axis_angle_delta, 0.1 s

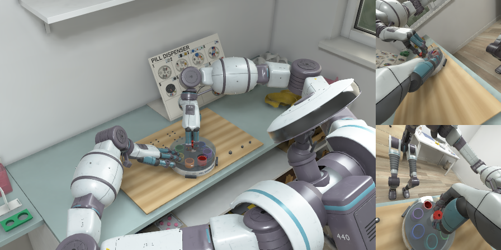R 676 -47 107, 0 -1 -100, -70 72 0, 23, tips 22 35 153, 34 78 155, 9 79 154. L 684 156 51, 1 -5 -100, 10 99 -5, 35, tips 72 -128 92, 37 -177 119, 6 -190 125. Base. Camera -297 808 1147, 61 -52 -59, -65 -76 0

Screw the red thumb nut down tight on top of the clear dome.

right rotation: 0.00 0.00 -1.00 20.5; gripper: 0.8; thumb: 0.1 0.6 -0.1; index: -0.1 -0.4 -0.1; middle: 0.0 -0.2 -0.1
left position: 0.0 0.2 -0.7; rotation: 0.99 0.11 0.00 3.1; gripper: 2.0; index: 0.1 0.1 0.0; middle: 0.0 1.4 1.4
base: 0.0 0.0 0.0
